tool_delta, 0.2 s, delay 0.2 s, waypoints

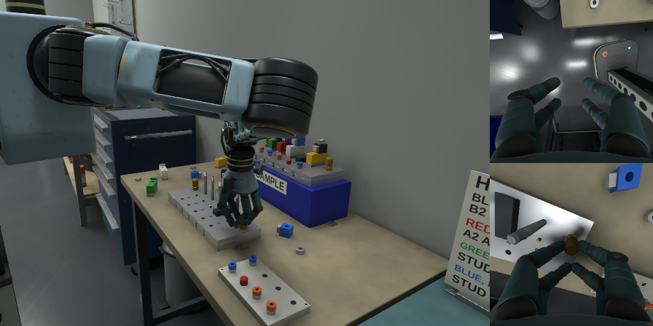R -5 378 736, 0 100 0, 80 0 -60, 14, tips 18 -15 131, 19 15 131, -19 6 128, -19 -6 128. L -550 257 1121, 0 100 0, 46 0 -89, 32, tips 19 24 131, 19 -24 131, -19 -24 131, -19 24 131. Base. Camera 1288, 1 30 95, 100 -2 0

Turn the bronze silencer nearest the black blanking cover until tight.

R502506500500500462507t500497500i500503500m500503500r500497500 L500501500500500500501t500499499i500500500m500500500r500500500 B500500500
